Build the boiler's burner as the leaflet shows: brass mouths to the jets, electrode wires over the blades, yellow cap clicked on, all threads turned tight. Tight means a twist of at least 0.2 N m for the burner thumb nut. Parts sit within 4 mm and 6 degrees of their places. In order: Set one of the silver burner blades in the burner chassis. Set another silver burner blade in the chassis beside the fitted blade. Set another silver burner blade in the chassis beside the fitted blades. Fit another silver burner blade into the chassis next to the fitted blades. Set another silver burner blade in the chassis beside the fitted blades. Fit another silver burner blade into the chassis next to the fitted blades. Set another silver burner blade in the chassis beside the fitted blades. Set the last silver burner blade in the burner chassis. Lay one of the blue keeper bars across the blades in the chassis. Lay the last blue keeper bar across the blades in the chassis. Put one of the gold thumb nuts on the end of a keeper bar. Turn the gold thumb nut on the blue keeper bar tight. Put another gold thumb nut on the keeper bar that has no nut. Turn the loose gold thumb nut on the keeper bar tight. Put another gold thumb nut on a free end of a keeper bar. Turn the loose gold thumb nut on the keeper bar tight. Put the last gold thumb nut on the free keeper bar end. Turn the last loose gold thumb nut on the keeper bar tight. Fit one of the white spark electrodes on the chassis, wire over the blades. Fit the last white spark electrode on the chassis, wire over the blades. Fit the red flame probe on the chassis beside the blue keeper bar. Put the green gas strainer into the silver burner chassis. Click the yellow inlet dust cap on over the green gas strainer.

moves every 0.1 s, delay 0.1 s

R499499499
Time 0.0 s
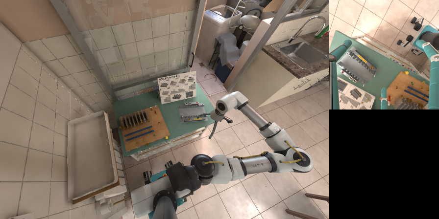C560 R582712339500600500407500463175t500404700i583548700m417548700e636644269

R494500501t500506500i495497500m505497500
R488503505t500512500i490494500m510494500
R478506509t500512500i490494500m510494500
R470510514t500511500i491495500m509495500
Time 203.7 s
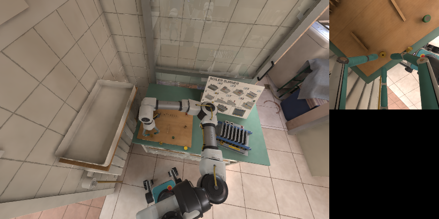C560 R474727329501600500522499402037t500475700i522513700m478512700e563660337

R499523499
R500510499
hold
R500500499500499500500
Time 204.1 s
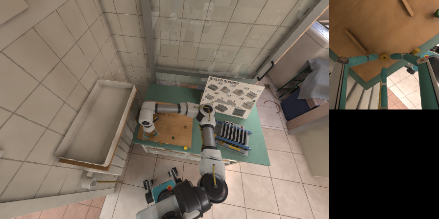C560 R473735329500600500522500402037t500475700i522513700m478512700e561665336

R500499499
hold
R499499499
R499503498
R499508498
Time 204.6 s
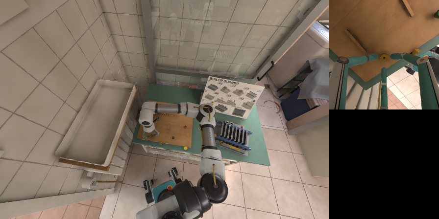C560 R473735329500600500523500403037t500475700i522513700m478512700e561665336

R500512498
R500513499
R500513499
R500513499
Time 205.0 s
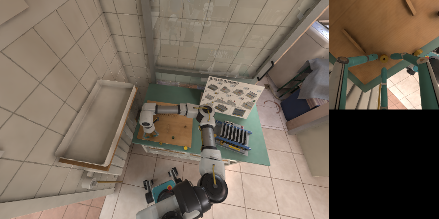C560 R473739329500600500523500403037t500475700i522513700m478512700e561667336

hold
R499504499
hold
hold
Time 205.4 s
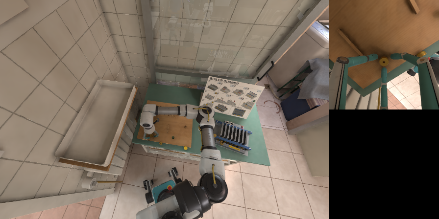C560 R473743329500600500523500403037t500475700i522513700m478512700e561669336

hold
Rt500503500i497498500m503499500
Rt500505500i492495500m504497500
Rt500505500i491495500m504497500
Rt500505500i494497499m504497500
Rt500505500i495498499m505498500
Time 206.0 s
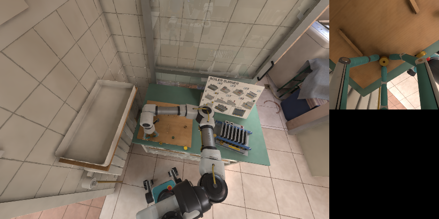C560 R473743329500600500523500403028t500480700i517510700m482510700e561669336

Rt500502499i496498499m503499499
Rt500507498i490494497m509495497
Rt500512496i483490494m516491494
Rt500515495i480488492m519489493
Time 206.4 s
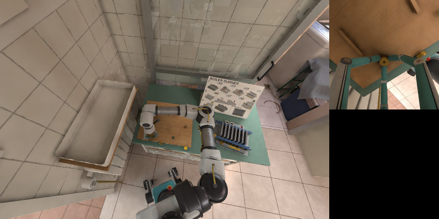C560 R473743329500600500523500403022t500483699i515509700m485509699e561669336

R500497499m519489492
R500494499i480488491
R500489499i479487491
R499484499
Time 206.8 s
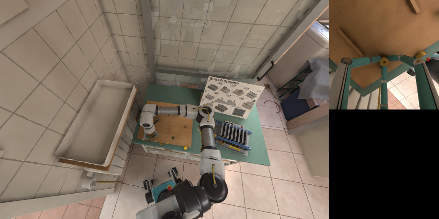C560 R473742329500600500523500403019t500485699i514508699m486508699e562669336

R499477499
R500470499
R502456498
R507445499e507472502
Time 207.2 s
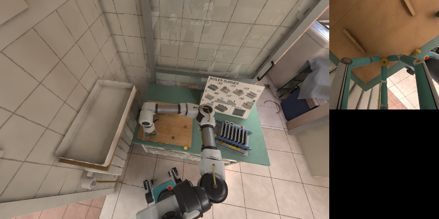C560 R473736329500600500523500403019t500485699i514508699m486508699e561666336

R526447499500498500500
R548458499500496499500
R566475500500493500500
R574487500500492500500
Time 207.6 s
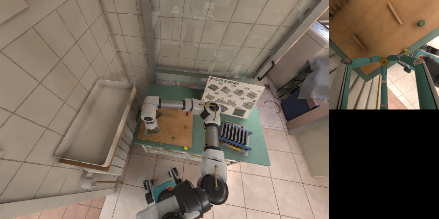C560 R481718329500600500525500403019t500485699i514508699m486508699e569657335

R576496500500491499500
R576498500499490499500
R576499499499489499500
R576499499500488499500e573497450
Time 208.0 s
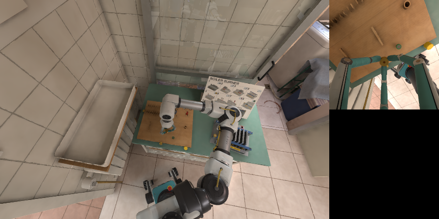C560 R506715329499600500535500406019t500485699i514508699m486508699e594656326

R575499499500488499500
R575499500500488499500
R575498500500487499500
R575498500500487499500i479488491m519488492
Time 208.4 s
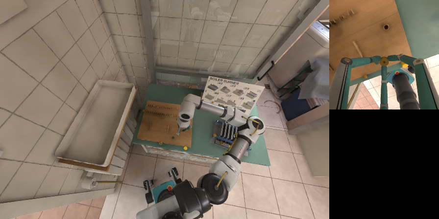C560 R532716330500600500547500412019t500485699i514508699m486508699e618656308

R575498499500486499500
R574498500500486500500
R575499500500486500500
R575499500500486499500e527495434
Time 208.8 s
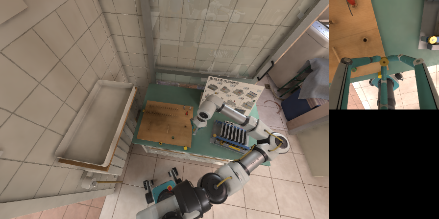C560 R558716330500600500561500421019t500485699i513508699m486508699e634654285

R575499500500486499500e520496439
R574498500500486499500e515499445
R575498500500487499500
R575498500500487499500
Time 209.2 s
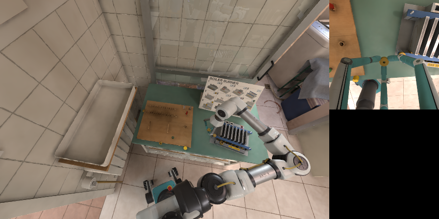C560 R584716331500600500573500432019t500485699i513508699m486508699e642652264

R575499500500487499500
R575499500500487499500e504498465
R575498500501487499500e502500472
R576498500501488500500e501501479
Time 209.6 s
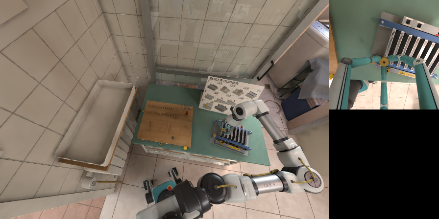C560 R610716332500600499583500444019t500485699i513508699m486508699e644651249

R576498500500488499500e501501484
R576499500500489499500e500500493
R576499500500490499500e500499498
R575501500500491499500e500499505
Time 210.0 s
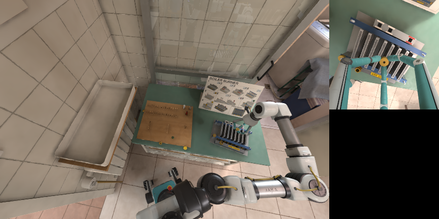C560 R637716332500600500590500456019t500485699i513508699m486508699e644651243

R570508500501492499500e500501508
R562517499501493499500e500503511
R544525499500495499500
R525526499
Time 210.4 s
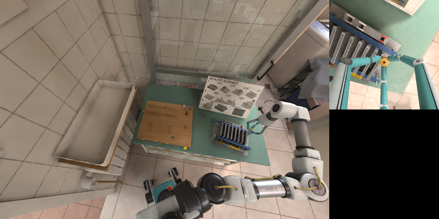C560 R661719333499600500594501465019t500485699i513508699m486508699e644651244

R509518498
R502508498
hold
hold
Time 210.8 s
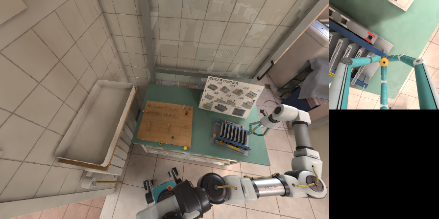C560 R668726332500600499594500467019t500485699i513508699m486508699e643652246

Ri480487491m520489492
R499499499501500500500
R498501500
R498503501501499500500
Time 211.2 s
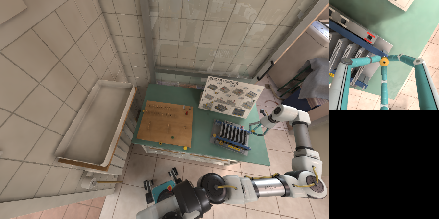C560 R668726333500600500594500467019t500484699i514508699m486508699e643652245

R498504501
R499503500
R499503499
R499504498
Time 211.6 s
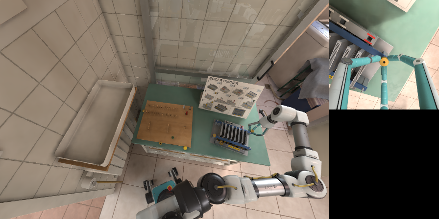C560 R668728333500600500595500468019t500484699i514508699m486508699e643652245

R499504498
hold
hold
R500497499t500513496i478488491m518488493
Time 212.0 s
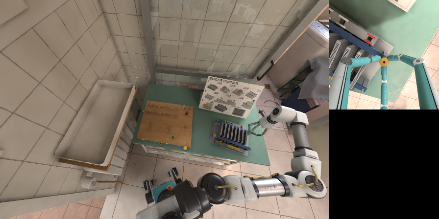C560 R668729334500600501595500468019t500484699i514507699m487508698e644652246

R500493499
hold
hold
hold
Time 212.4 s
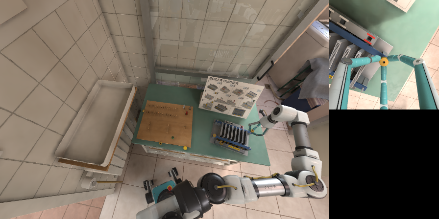C560 R668727333500600500595500468019t500484699i513508699m486507699e643652246

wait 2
R499499498
R499499498500501499500
R499500498
R499501499i480487491m520490492
R499503499
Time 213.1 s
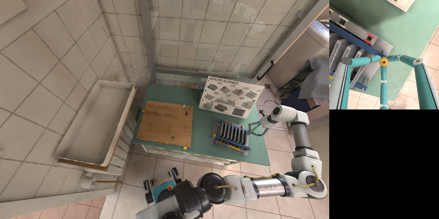C560 R668728333501600500595499467019t500484699i513508699m486507699e643652245

R499505499
hold
hold
hold
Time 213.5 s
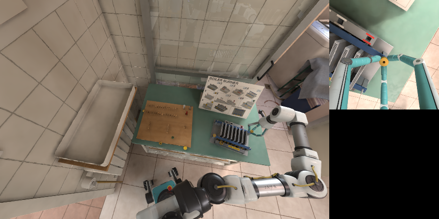C560 R668729333501600500594499467019t500484699i514507699m486508699e643652246

hold
R499502499m519488492
R499504499500501500500
R499505499500507500500e500506506
R499503499500517500500
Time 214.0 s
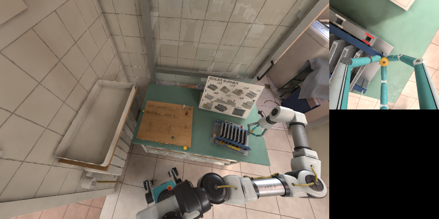C560 R668731333501600500594499466019t500484699i513507699m486507699e643652246

R499500499500533500500
R499499499500548500500
R499499499501558500500e500502505
R499499499501562500500
